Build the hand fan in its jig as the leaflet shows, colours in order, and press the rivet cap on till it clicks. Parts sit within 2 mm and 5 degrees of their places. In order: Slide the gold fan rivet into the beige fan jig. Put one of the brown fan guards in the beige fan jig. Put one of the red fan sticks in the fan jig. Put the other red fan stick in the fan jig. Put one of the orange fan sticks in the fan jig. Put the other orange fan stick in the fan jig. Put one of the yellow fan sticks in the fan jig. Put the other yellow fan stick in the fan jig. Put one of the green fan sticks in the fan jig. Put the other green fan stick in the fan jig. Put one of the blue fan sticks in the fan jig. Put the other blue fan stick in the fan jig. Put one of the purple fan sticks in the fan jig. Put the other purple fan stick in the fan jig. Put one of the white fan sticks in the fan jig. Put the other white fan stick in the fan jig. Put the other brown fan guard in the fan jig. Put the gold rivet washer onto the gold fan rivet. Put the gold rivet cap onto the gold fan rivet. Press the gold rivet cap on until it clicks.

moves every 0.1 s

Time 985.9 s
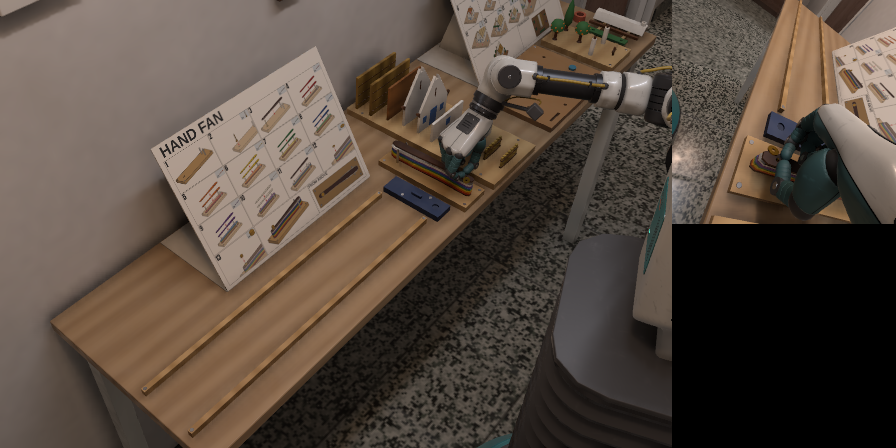C546 R566761535500600493422496438000t518537604i519552606m506544565r490542558l478541552e655705525

Rt500501500i500499500l500500501
R501500499t500501500i500499500
Rt500501500i500499500
hold
hold
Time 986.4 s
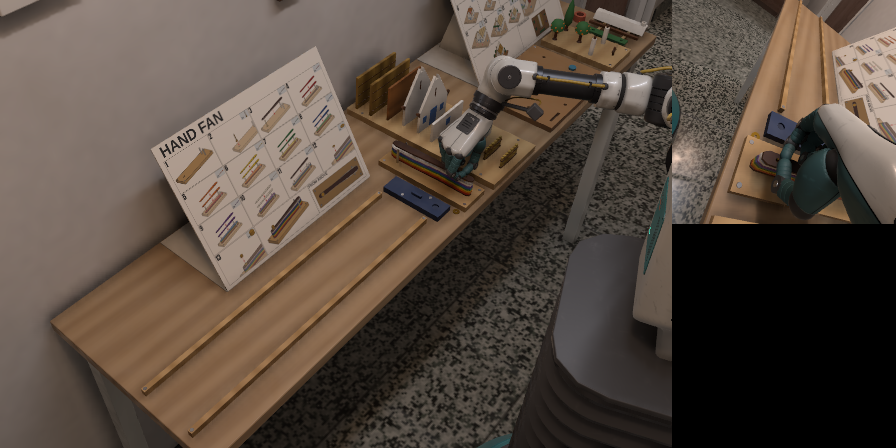C546 R566761535500600494422496438000t518538604i520551606m506544565r490542558l478541553e655705525

R500498499t500501500i500498500
R500495499
R499495500i500499500
R498496500t500502500i500499500m500500501
Ri500498500r500500501
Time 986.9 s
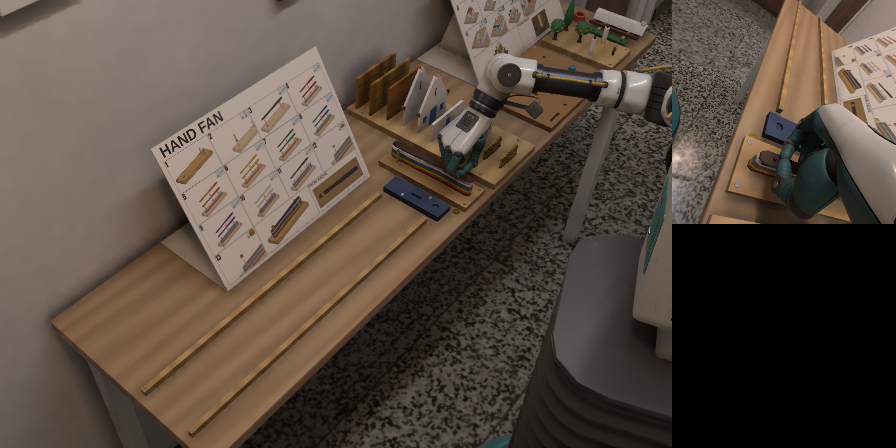C546 R565760536500600493422496438000t518538605i519551606m506544565r490542558l478541553e655705525

hold
Rt500503499m500500499r499500500
Ri500497498m500500499r500500499
hold
Rt500502500i500498499
Rm500500502r500500501l501500501
Rt500501500i500499500
R499497500t500498500i499503500m500500502r500499503l501499502
R498496501t500493501i499510501m500501504r500498504l501498503
R497497501t500491501i498514500m500501505r500499503l500499503
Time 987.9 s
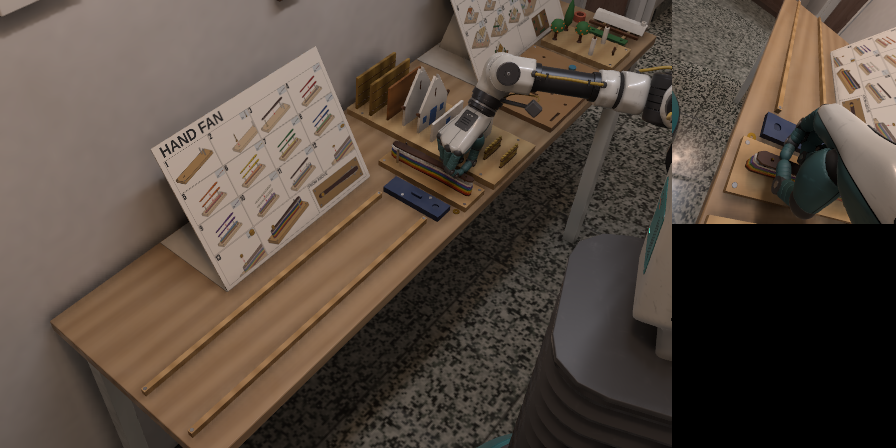C546 R565759536500600493422496438000t517537606i519554608m506544567r490541560l479540555e654705525

R497498501t500491501
R498499500i499507500r500500502l500500502
R499499500t500498500m500500502r500500502l500499502
R499501499r500500502l500500502
R500502499r500500502l500500502
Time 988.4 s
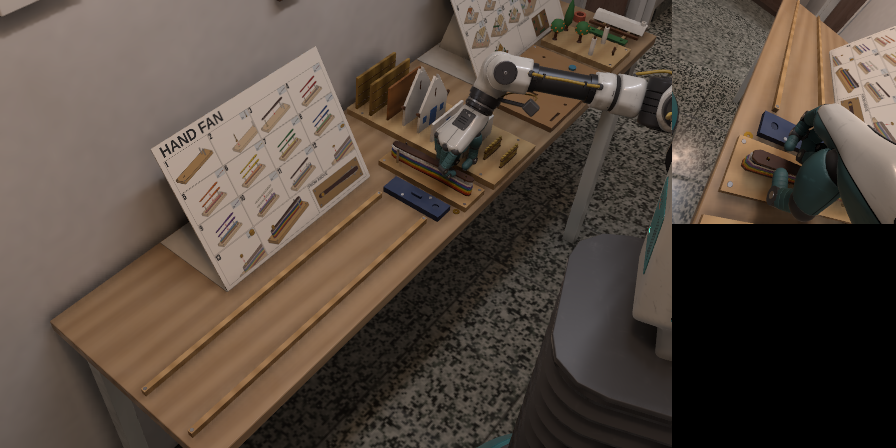C546 R564760537500600494422496438012t517528607i517566608m507545572r490541564l478539558e653707524

R500502499m500499501r500500502
R500502499
hold
Rm500499501
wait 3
R500498498
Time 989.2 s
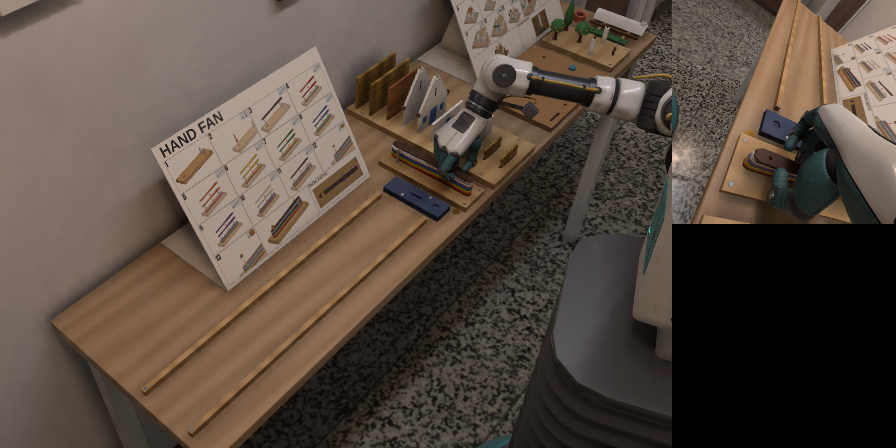C546 R564761537500600493422496438011t517528607i517566608m507543574r490541566l478539560e652708523

R499498498
R499498498
hold
R500498498
hold
R499498498
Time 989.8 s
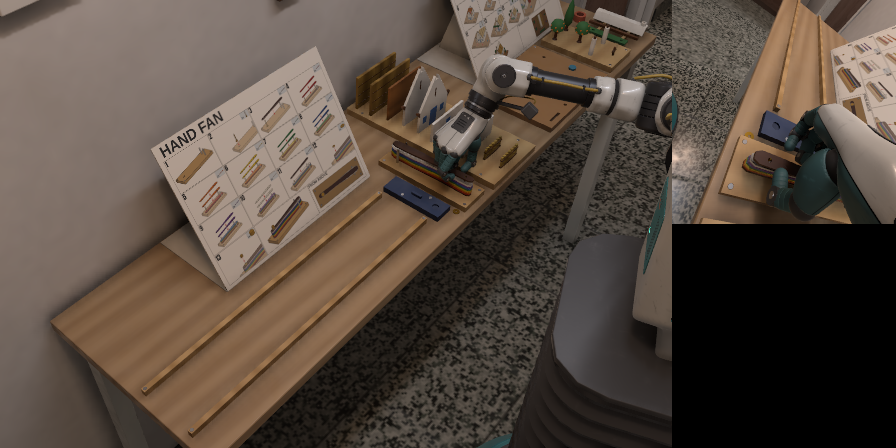C546 R563761536500600494422496438011t517528607i517566608m507543574r490541566l478539560e652709523

hold
hold
hold
R501495499
R501490499
R501484499
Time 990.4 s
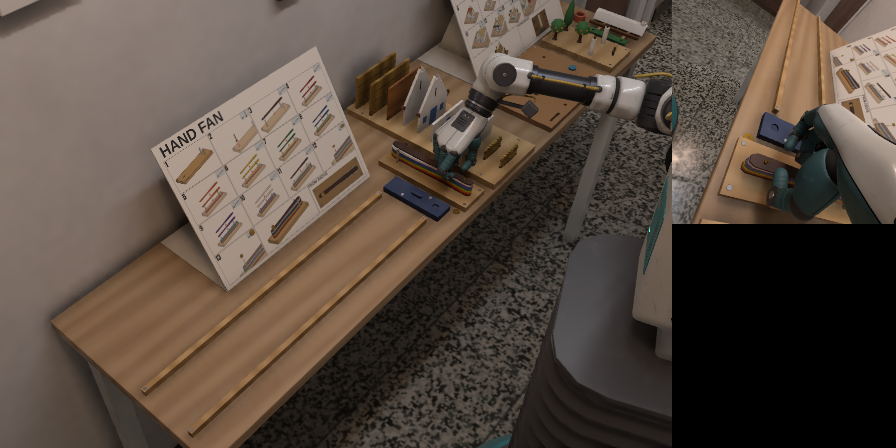C546 R563759536500600493422496438011t517528607i517566608m507543574r490541566l478539560e653707524

R500481499501502499500
R501486498502513497500
R502493496504525495500
R503497493505532493500
R503497490504532493500
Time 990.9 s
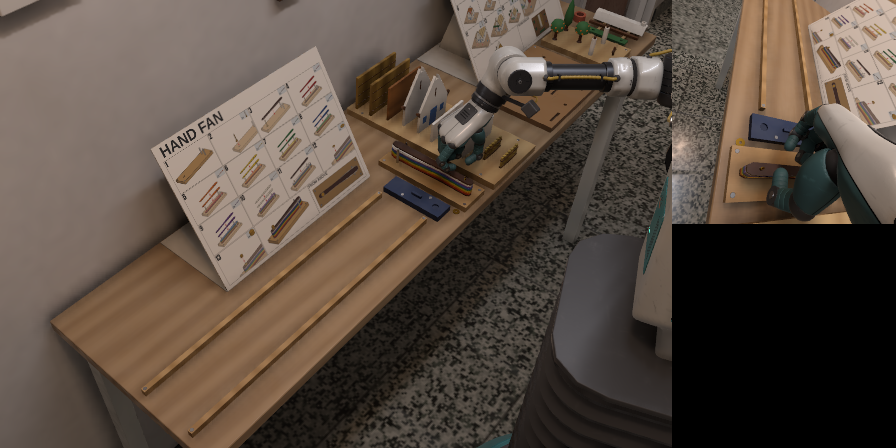C546 R564754535506600498407505463011t517528607i517566608m507543574r490541566l478539560e660695528

R503498488503533492500
R504498487502533492500
R505498487501533492500
R506497488501533491500
R506497489500533491500
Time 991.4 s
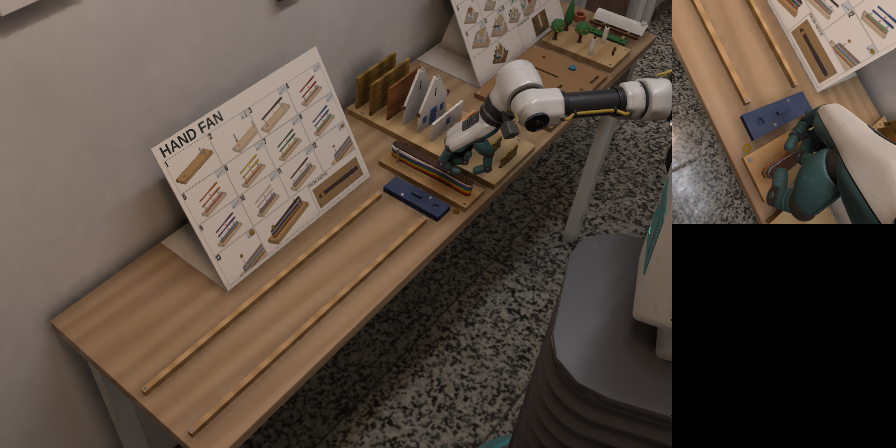C546 R568754529519598494404519521011t517528607i517566608m507543574r490541566l478539560e662706522

R506498489498532491500
R506499489497532491500
R506498488496531492500
R506498487497520494500
R507498487
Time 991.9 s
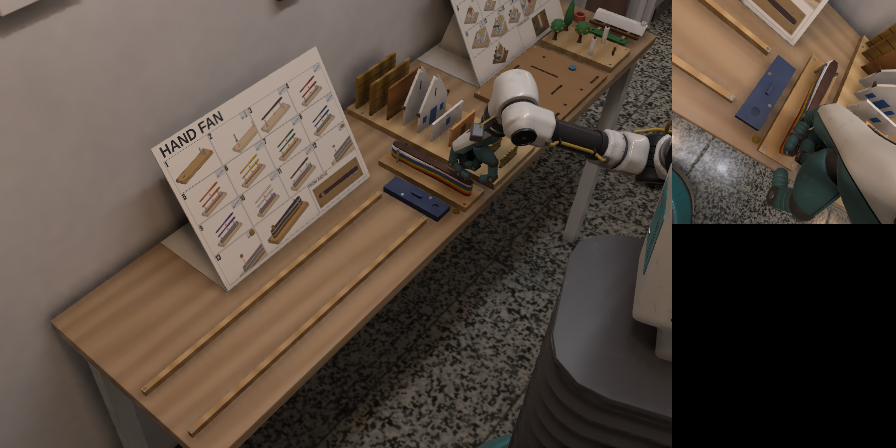C546 R571753524523595478429532563011t517528607i517566608m507543574r490541566l478539560e652728507

R508498487
R508497487
R507497487
R506498488
R504498490
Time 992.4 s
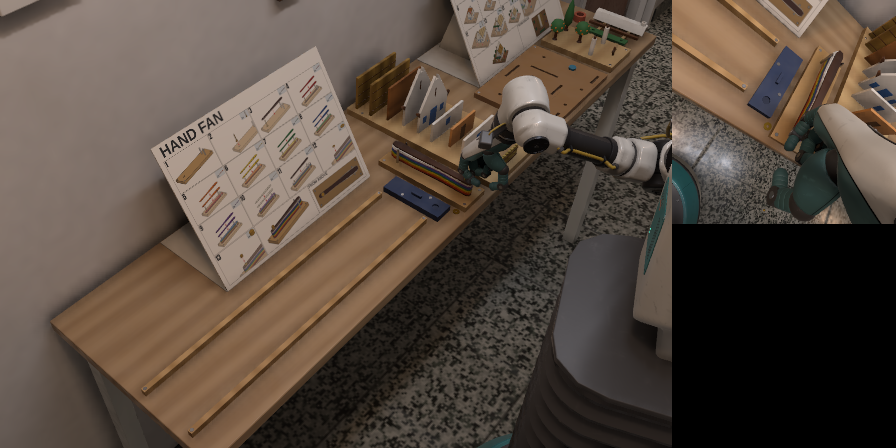C546 R575752517524594477431533564011t517528607i517566608m507543574r490541566l478539560e655728504

R502499492
hold
hold
hold
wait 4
Rt504501501i500503502m500500501
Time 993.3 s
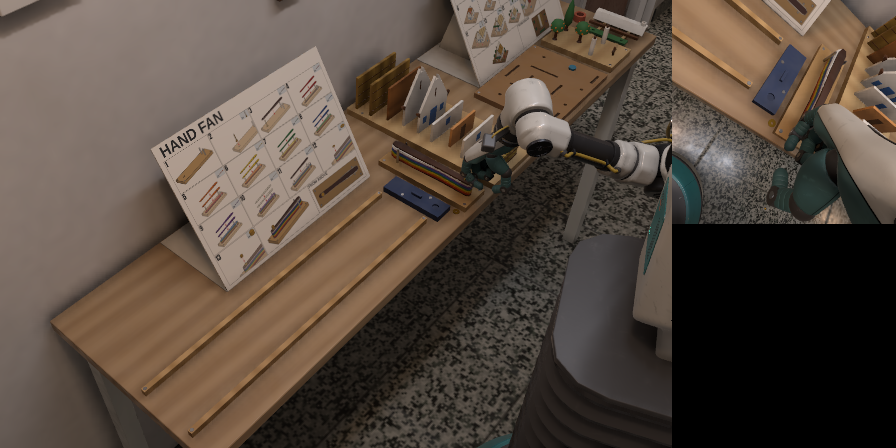C546 R576752515525594477431534564011t517528607i517566608m507543574r490541566l478539560e655729503

Rt525514502i499517509m499499515r500499507l501500501
Rt543532495i502551506m497529545r499506532l500501516
R499499498t544549482i503567491m497581544r494547553l492522540
Rt523556469i507552484m499602515r494592534l482563537
Rt497549468i508525486m501579487r494592503l481578512
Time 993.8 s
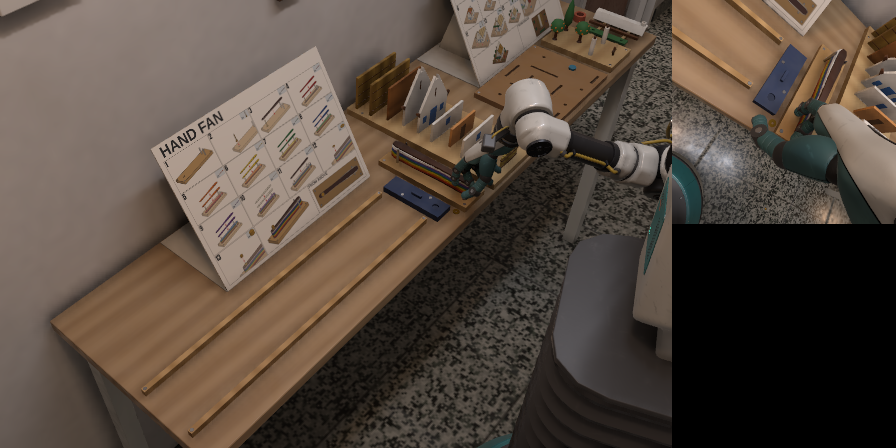C546 R576752515525594477431534564034t569574594i520632607m503613625r487583621l472560600e655730503

R499499499t487530480i507509492l485559489
Rt491512492i504503497m500508494l495524486
Rt497498505i502494505m500481511r500496503l498504496
Rt494489513i502486512m500424514r503447517l503478512
Rt486482518i502475518m501396477r506405492l514435506
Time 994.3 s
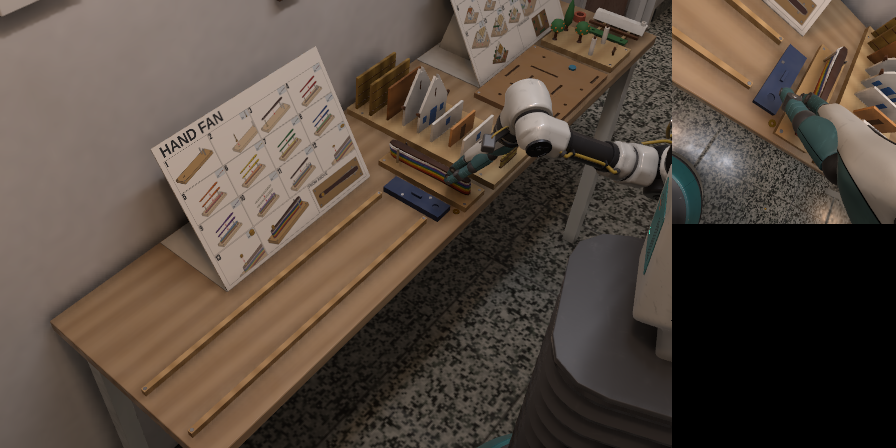C546 R576752515524594477431533564013t556599580i527634606m504621622r484625613l458613594e655730503

Rt477480514i502481513m501419443r506411453l520423474
Rt481487508r504451443l514445456
Rt488492504i500493504l507482458
Rt497498500i500495503m500501493l503500482
Rt500498500r500501494l501501493
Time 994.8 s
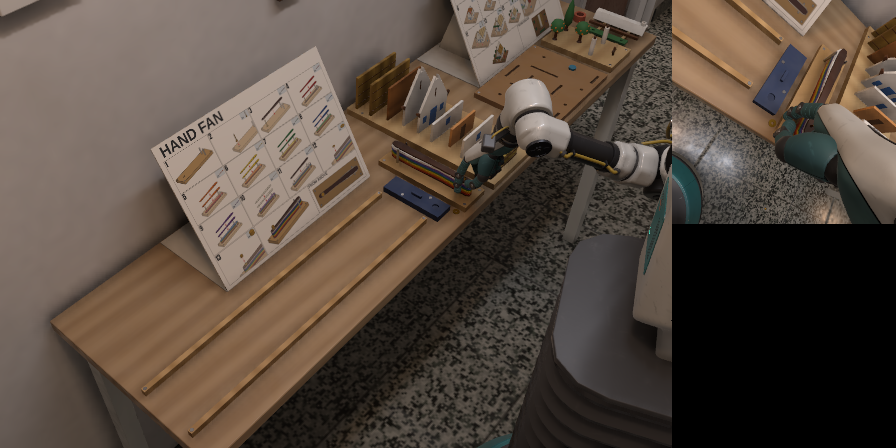C546 R576752515525594477431534564000t533580595i529612621m505540565r490536564l477537557e655730503

R499502499t500498500m500500499
R499509498501500500500t500498500i500499500r500501496
R500514498
R500516498
R500515499
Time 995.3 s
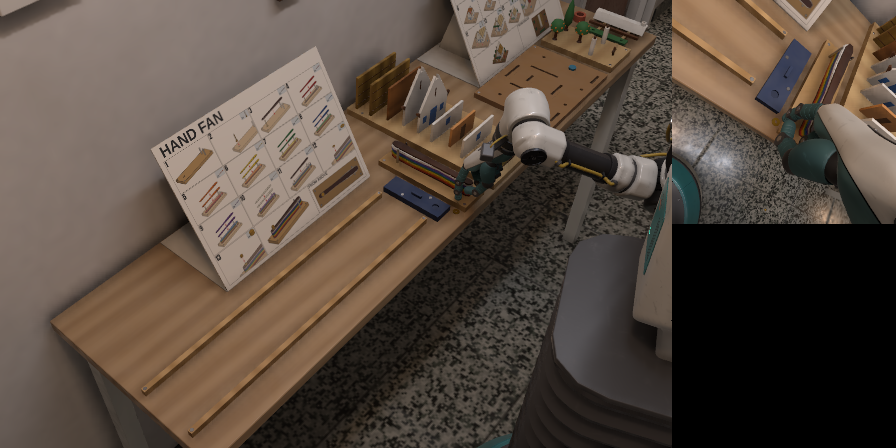C546 R576758515525594478431533564000t533578594i529610621m505540564r490537559l478537554e655734497

R499513499
R499508499
R499503499
R500500499
hold
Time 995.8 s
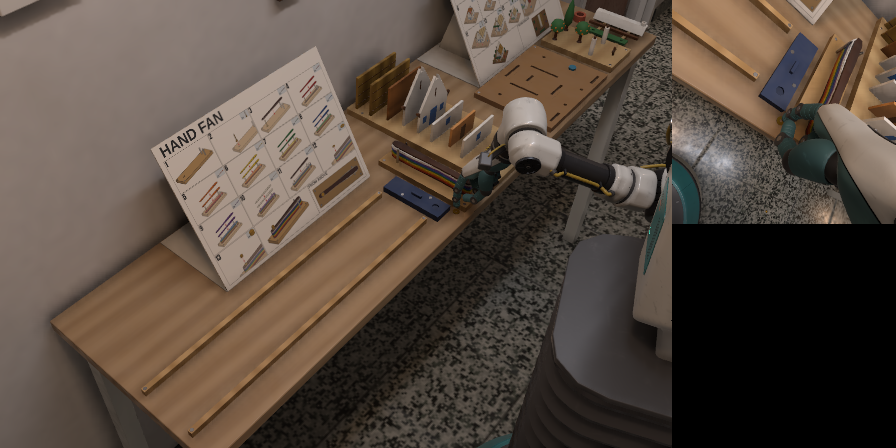C546 R576762515525594478431533564000t533578594i529610621m505540564r490537559l478537554e654736493

hold
R500502498
R500505498
R499506498
R499504499
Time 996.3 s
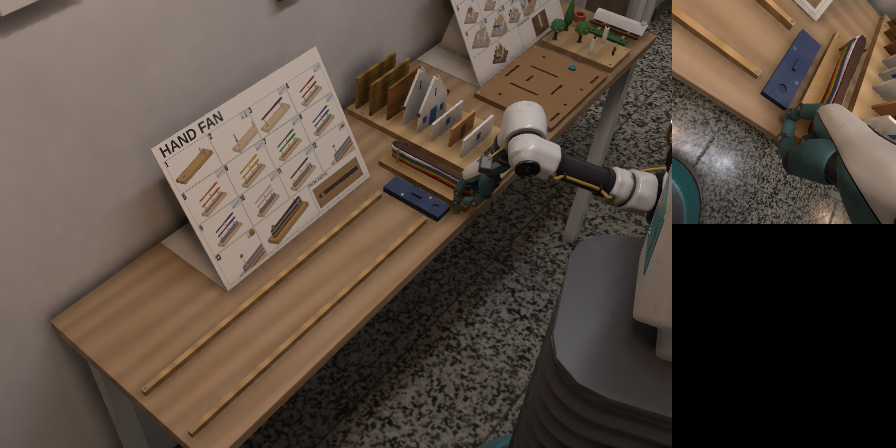C546 R576764515525594478431533564000t533578594i529610621m505540564r490537559l478537554e655737491

R499503499
R500502499
hold
hold
hold
R499499497
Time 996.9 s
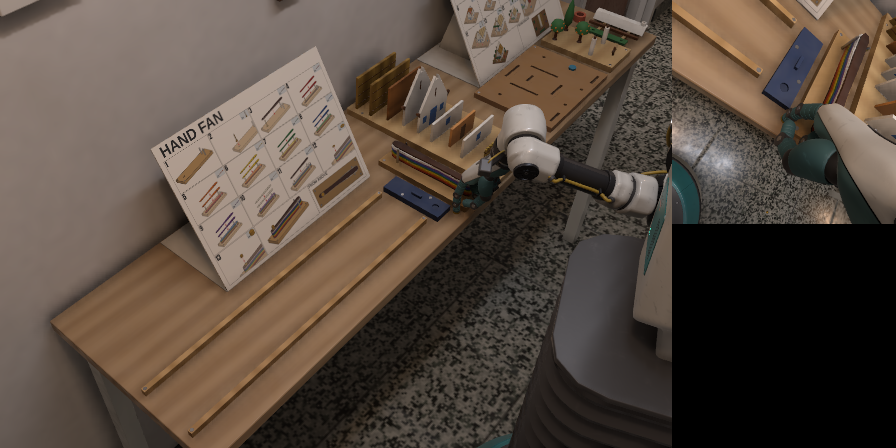C546 R576765515524594478431533564000t533578594i529610621m505540564r490537559l478537554e655737490

R499500495
R498500492
R497499490
R494500489
R491500489i500499500
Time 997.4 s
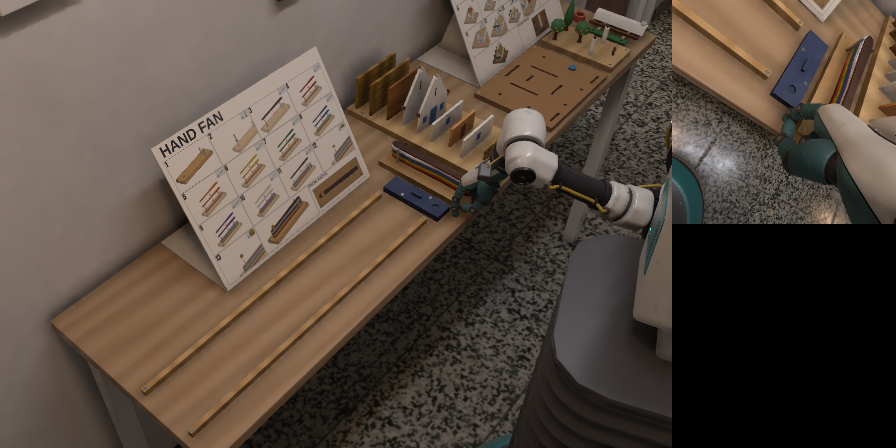C546 R575765511524595478431533564000t533578594i529610621m505540564r490537559l478537554e651741483

R491500488
R491500488
R491500488
R491499488
R491499488
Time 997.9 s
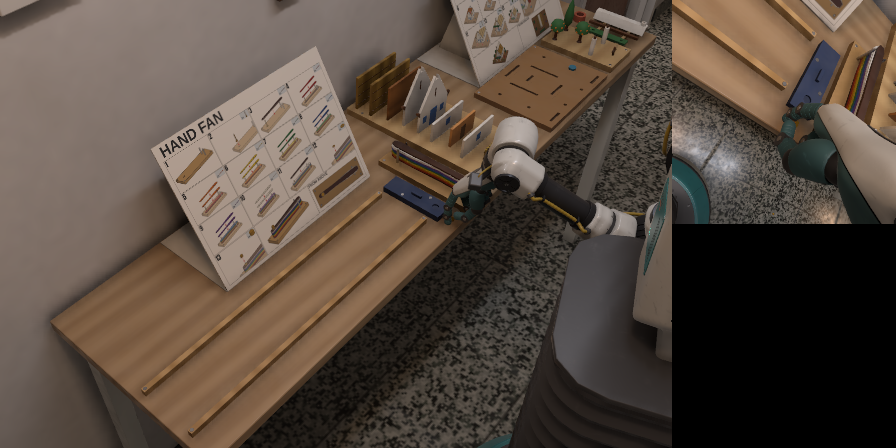C546 R570766506524594478431533564000t533578594i529610621m505540564r490537559l478537554e641746471

R491498489
R493499491
R495498493
R497495496
R499491498
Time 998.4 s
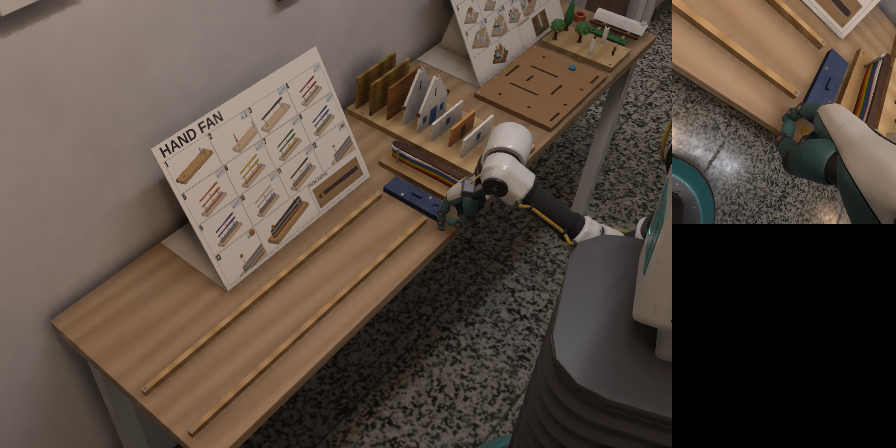C546 R567765502525594478431533564000t533578594i529610621m505540564r490537559l478537554e634747463

R500489499
R500489499500498501500
R498492500502487503500
R496495500504475506500
R494497501505468508500
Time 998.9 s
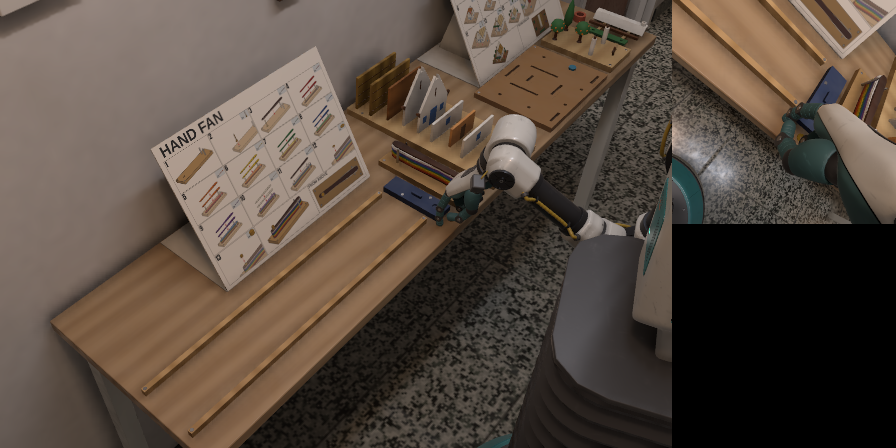C546 R566761502524596485419528552000t533578594i529610621m505540564r490537559l478537554e636747467

R492498502504467509500
R489497504503468510500
R487497506502468510500
R486497507500467510500
R486497507499467510500
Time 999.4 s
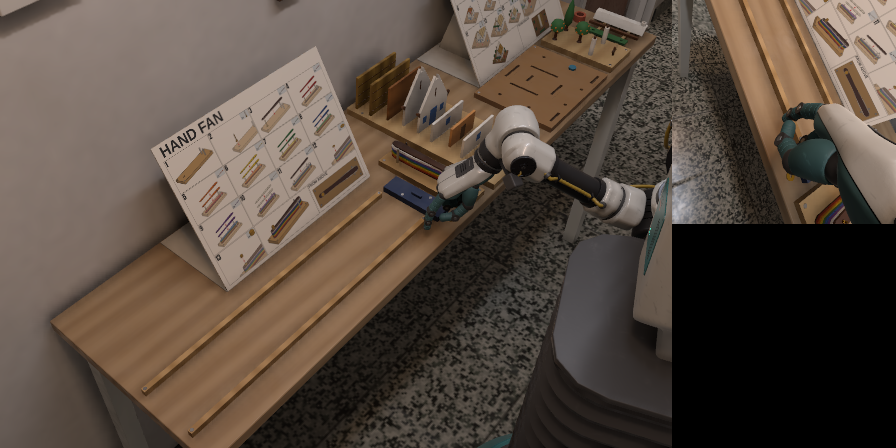C546 R560761506511599501401511497000t533578594i529610621m505540564r490537559l478537554e649740488

R486497507497468510500
R486497507496468510500
R489497506495468510500
R492497505495469509500
R496497503496480506500
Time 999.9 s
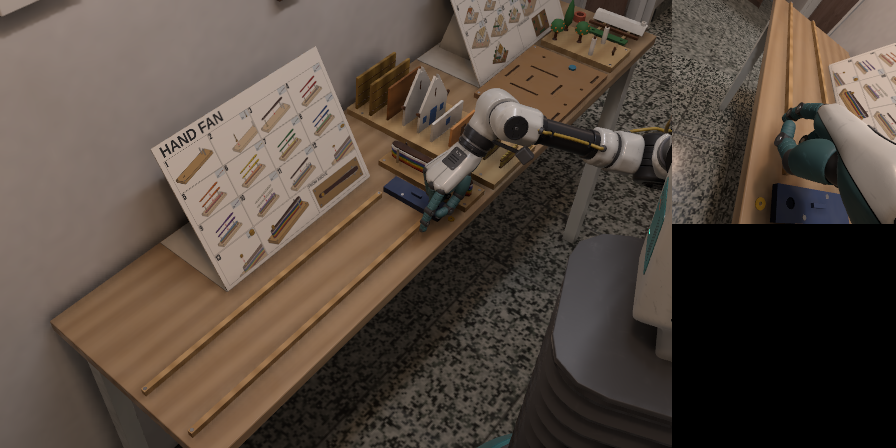C546 R554760509495600496419494442000t533578594i529610621m505540564r490537559l478537554e650726509

hold
hold
R500499499
R500499500501500500500
R502499503505500497500
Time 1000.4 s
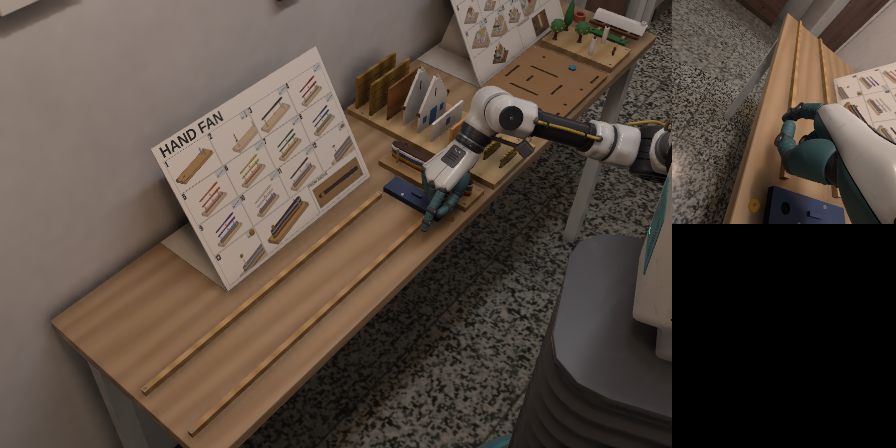C546 R553760510493600495423491437000t533578594i529610621m505540564r490537559l478537554e650725510

R506499506510499493500
R510499511512499492500
R514499516513499492500
R519499523513499492500
R522499526513500492500
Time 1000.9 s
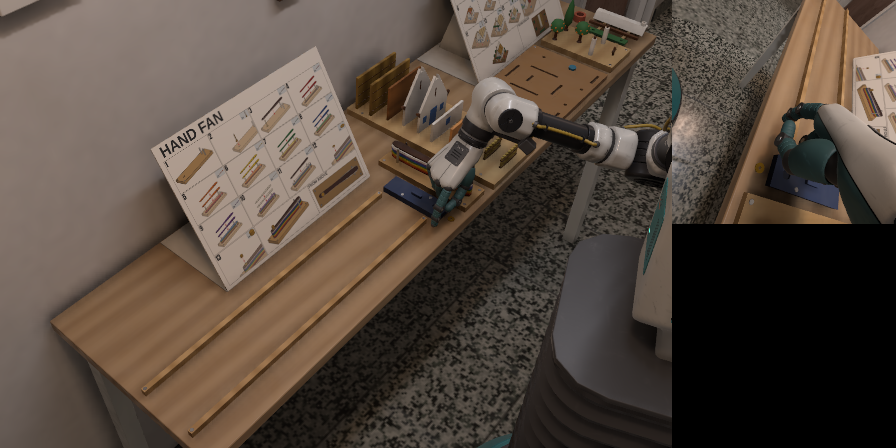C546 R560760518506599515424514437000t533578594i529610621m505540564r490537559l478537554e649726510

R521499524513500492500
R515500517513499492500
R509500511513499492500
R506500506512499493500
R503502502508499495500
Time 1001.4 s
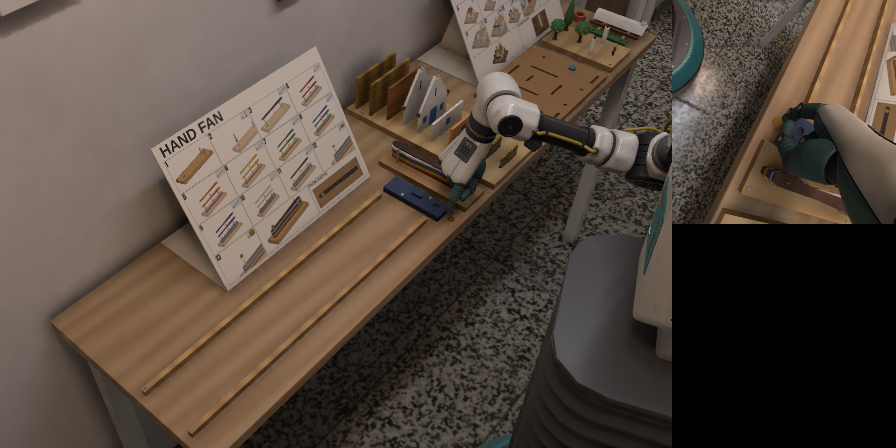C546 R568760528519591536428538442000t533578594i529610621m505540564r490537559l478537554e647728507

R501506500
R500507499
R500505499
R500503499
R499502499
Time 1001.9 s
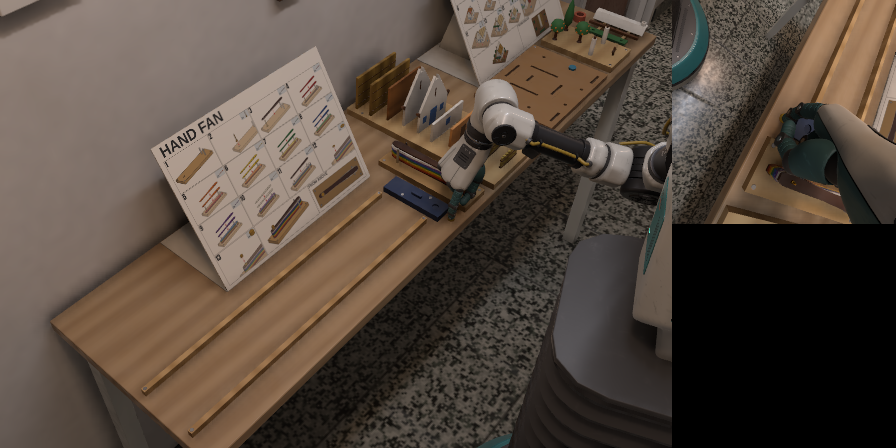C546 R568763528520590539429541442000t533578594i529609621m505540564r490537559l478537554e645732503

hold
R500501499
Ri500501500
hold
hold
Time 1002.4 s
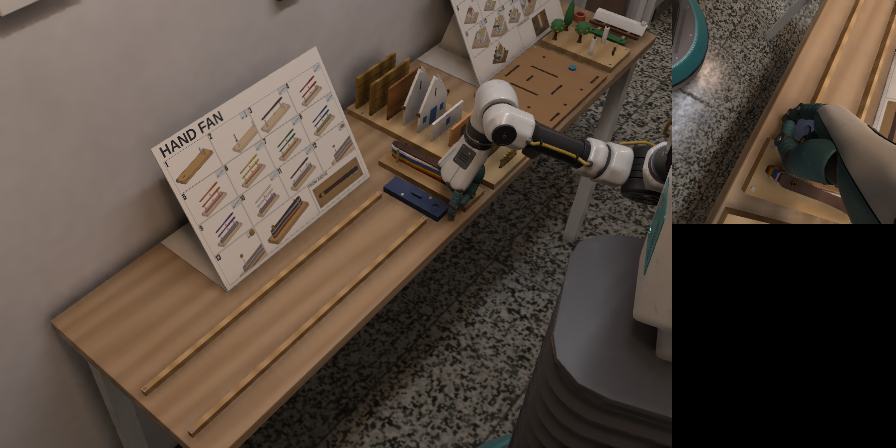C546 R568763528520590539429540442000t533578594i529608622m505540564r490537559l478537554e646731503

R499501498i500502500
R498501496i500503499
R496501495
R495501493
R494501493i501504499
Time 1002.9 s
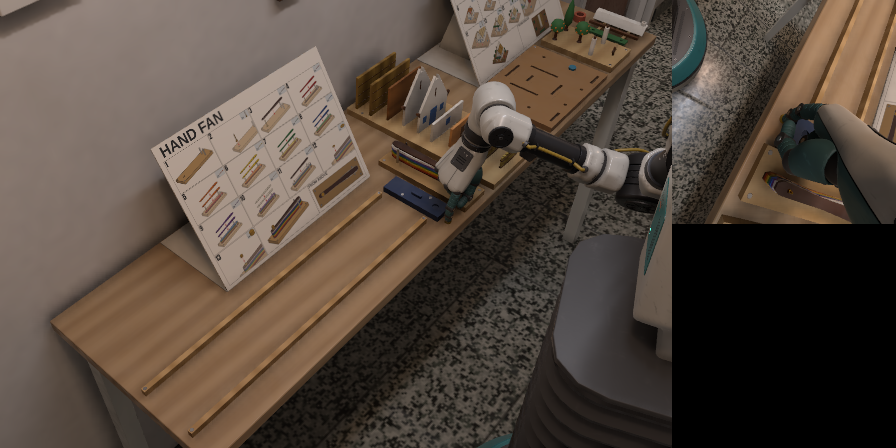C546 R566763526520590538429540442000t533578594i528609622m505540564r490537559l478537554e643734501

R494500492i501503499
R494501492
R494501492i501503499
R495501492i501502499
R496501494
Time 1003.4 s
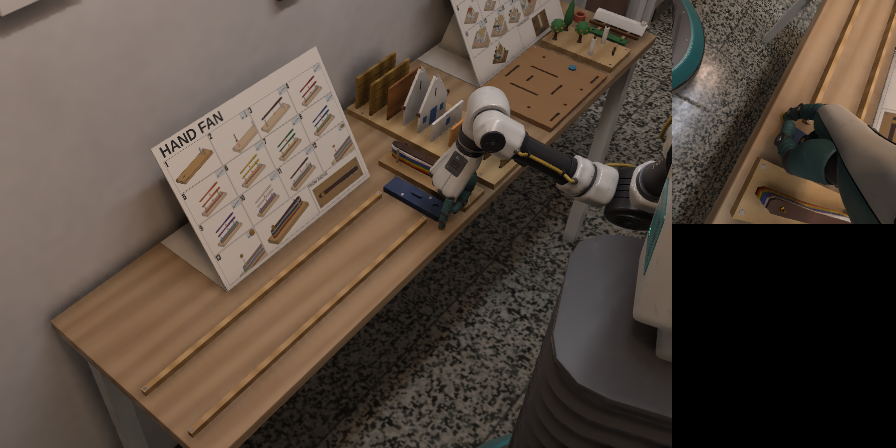C546 R563763523520590538429540442000t533578594i529612621m505540564r490537559l478537554e637738495

R497501496i501500500
R499500497
R500498499i500499500
R501495500i500498500
R501490500
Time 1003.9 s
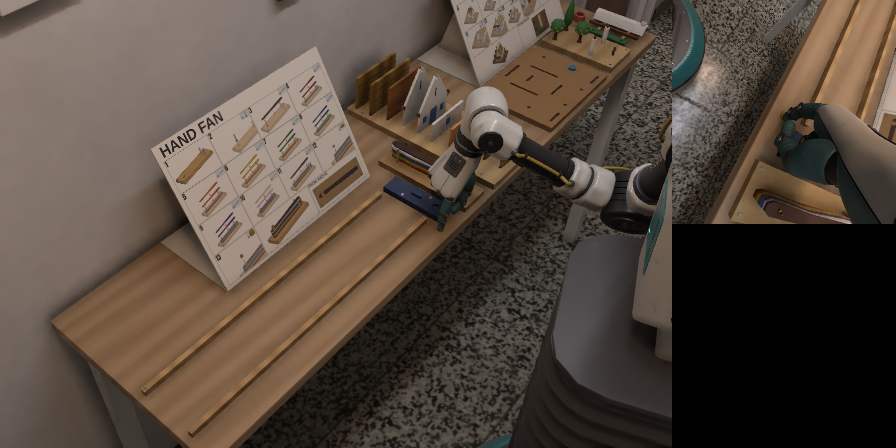C546 R563763522520590539429541442000t533578594i529611621m505540564r490537559l478537554e636739493

R500487499500500501500
R498490497494501504500
R496495494488501507500
R493497491484501509500
R490498488483501510500
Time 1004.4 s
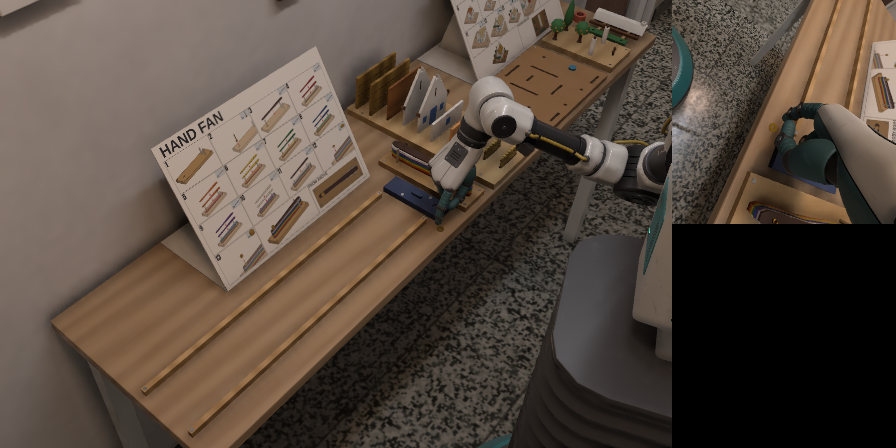C546 R560760519511597523425523438000t533578594i529610621m505540564r490537559l478537554e643732504

R487498484484501510500
R485498482484501510500
R488499484484501510500
R492499490485501510500
R496499495490501507500
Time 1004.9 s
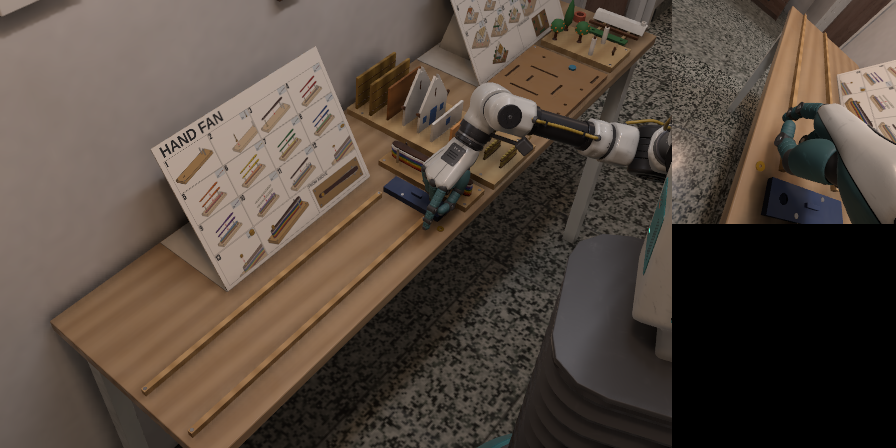C546 R554760512494600496423493437000t533578594i529610621m505540564r490537559l478537554e649725511

hold
hold
hold
Rt499498502i499499501
Rt499485516i496499502m500500501r500501501
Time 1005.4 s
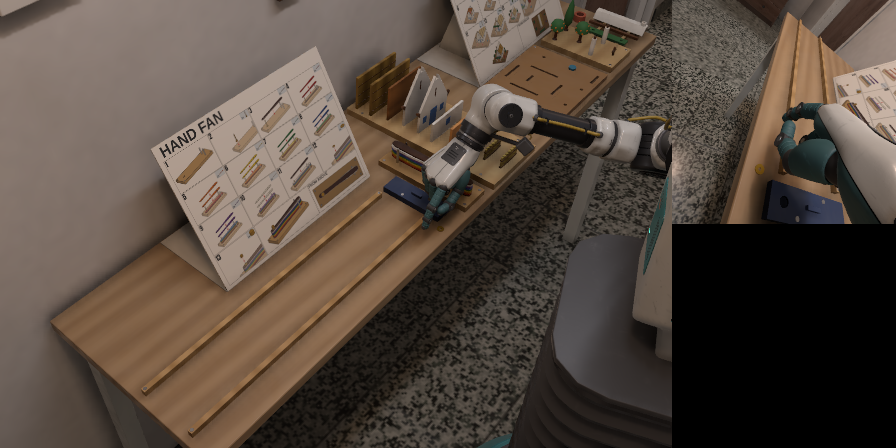C546 R554760511493600494423491437000t533577595i528610621m505540564r490537559l478537554e650723512

Rt493453531i491497502m501501505r500501503l500500501
Rt488426528i489496502m501501506l501500502
Rt486428514m501502508r500502506l501501504
Rt488452500i495498501m500503506
Rt493476495
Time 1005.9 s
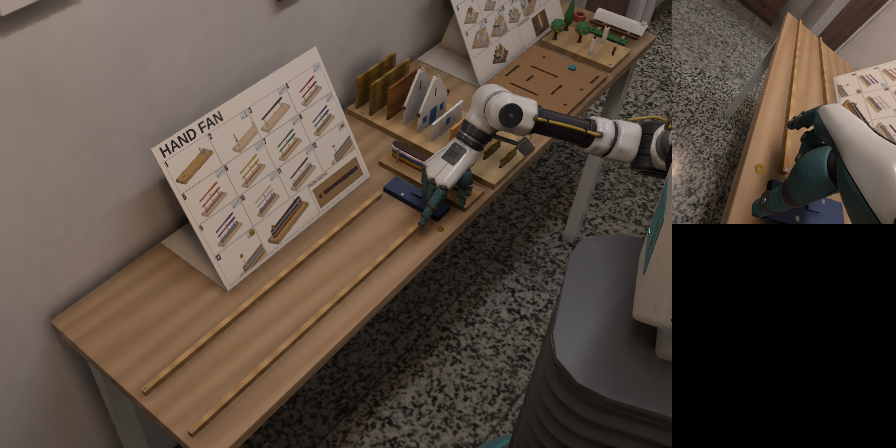C546 R554760511493600494423491437066t518494625i516607623m506543574r490540565l479538558e650723512

hold
Rl500501501
R500500499t499514501i499489501
R499502498t499517499i499488502
R499504498t500516496i500488501
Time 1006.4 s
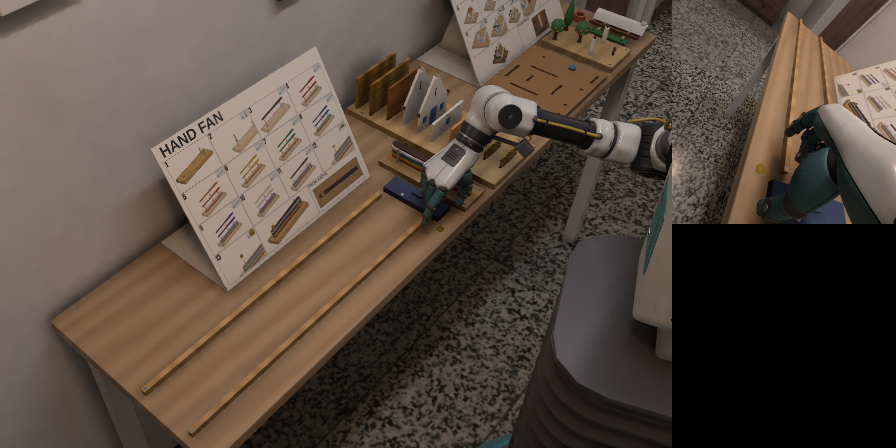C546 R554761511493600494423491437052t515503623i515594626m506544574r490540566l478539559e650724511

R499504498t500512489i500489491
R499504498t501511485i500490489
R499504498t501511487i501489483
R499504498t501513492i501490489
R499504498t501510497i502490493
